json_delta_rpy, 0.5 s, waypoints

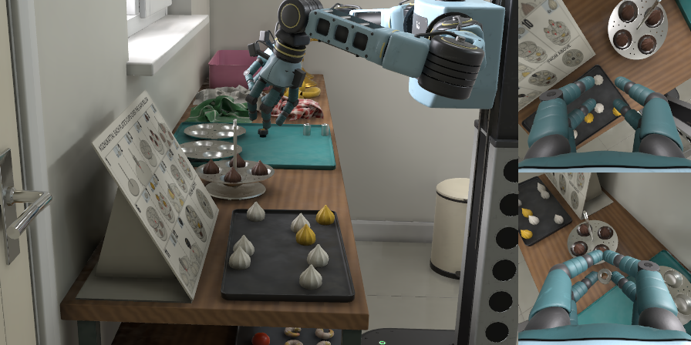R 496 -9 206, 42 60 -68, 82 -57 -1, 0, tips 18 -9 128, 19 5 126, -19 16 130, -19 -16 131. L 459 309 221, 28 -19 -94, -58 -82 -1, 26, tips 19 21 131, 19 -21 131, -19 -21 131, -19 21 131. Base. Camera 407 1781 564, 4 -95 -30, -100 -5 1

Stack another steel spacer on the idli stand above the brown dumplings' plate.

{"right": {"position": {"x": 48.2, "y": 147.6, "z": 20.0}, "rotation": {"roll": 0.0, "pitch": -0.4, "yaw": -0.2}, "thumb": {"thumb_x": 0.0, "thumb_y": 1.5, "thumb_z": -1.0}, "index": {"index_x": 0.0, "index_y": -2.8, "index_z": -1.5}, "middle": {"middle_x": 0.0, "middle_y": -14.5, "middle_z": -6.2}, "ring": {"ring_x": 0.0, "ring_y": 14.6, "ring_z": -6.4}}, "left": {"position": {"x": 0.1, "y": 0.7, "z": -0.3}, "rotation": {"roll": -0.1, "pitch": 0.0, "yaw": 0.0}, "thumb": {"thumb_x": 0.0, "thumb_y": 0.2, "thumb_z": 0.1}, "index": {"index_x": 0.0, "index_y": 0.7, "index_z": 0.2}, "middle": {"middle_x": 0.0, "middle_y": -0.3, "middle_z": 0.1}, "ring": {"ring_x": 0.0, "ring_y": -0.1, "ring_z": 0.0}}, "base": {"forward": 0.0, "left": 0.1, "turn_left": 0.0}}
